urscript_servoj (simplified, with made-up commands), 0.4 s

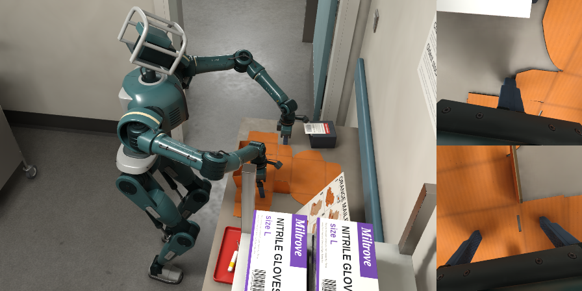R joints 88 21 -114 89 -101 61 -112, 496 -74 16, 17 2 -99, 9 -100 0, 110. L joints 89 28 -118 66 -78 64 -144, 564 217 16, 1 -1 -100, 1 -100 1, 0. Torso joints 370. Base. Camera 606 -1356 1410, -17 72 -67, 98 21 -3
right: servoj([1.5352, 0.3685, -1.9912, 1.5551, -1.7708, 1.0680, -1.9511])
right: rq_move(0)
left: servoj([1.5547, 0.4876, -2.0596, 1.1469, -1.3627, 1.1091, -2.5149])
left: rq_move(255)
set_torso([0.370])
set_base([0.000, 0.000, 0.0000])

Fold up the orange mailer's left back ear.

right: servoj([1.5251, 0.3639, -1.9979, 1.5436, -1.7755, 1.0616, -1.9548])
left: servoj([1.6153, 0.5146, -2.0438, 1.1861, -1.2895, 1.1329, -2.5406])
left: rq_move(254)
set_torso([0.360])
set_base([0.000, 0.000, 0.0001])
